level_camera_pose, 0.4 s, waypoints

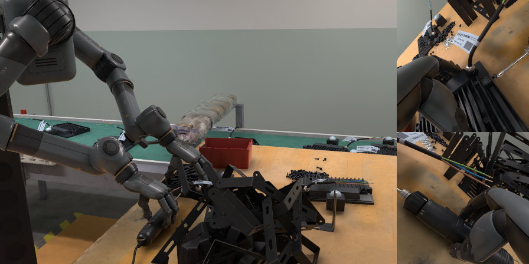R -122 571 1079, 12 99 -6, 94 -13 -32, 36, tips 16 20 123, 26 72 125, 6 73 124, -15 70 122. L -53 565 1302, 3 100 7, -95 1 33, 96, tips 16 21 117, 30 -114 120, 6 -112 123, -19 -113 118. Camera 591, -1 30 95, 100 4 0
R470643520512599494594487468036t500500500i500500500m500500500r500500500 L487641576503600507405501533096t500500500i500500500m500500500r500500500

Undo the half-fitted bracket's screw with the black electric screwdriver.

R470643519511599493594487469022t504529492i499484496m500494498r501494499 L486643576503600508405500532096t503492502i500507503m500504501r498502501
